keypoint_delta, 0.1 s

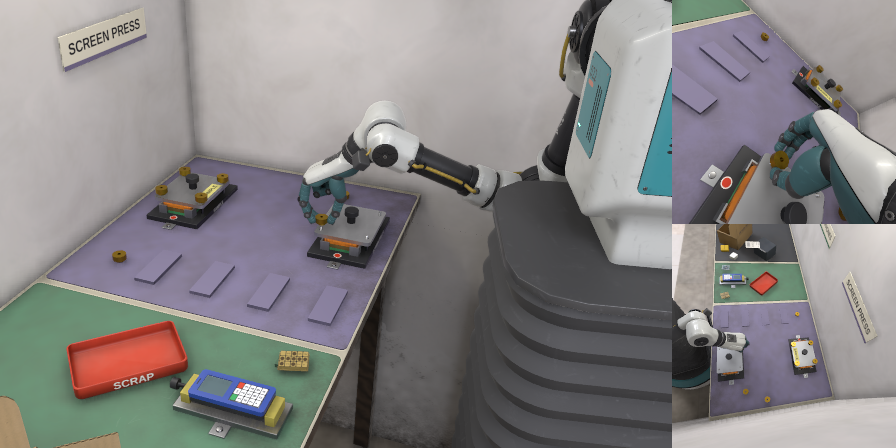R -4 620 1097, 0 100 1, -97 0 25, 18, tips 15 30 124, 23 64 125, 6 62 126, -10 43 56, -22 42 51. Base. Camera 687, 2 50 87, 100 -4 0

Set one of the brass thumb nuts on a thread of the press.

R499500501485501503514501495t501509498i500497499m500494498r500500500l501499501
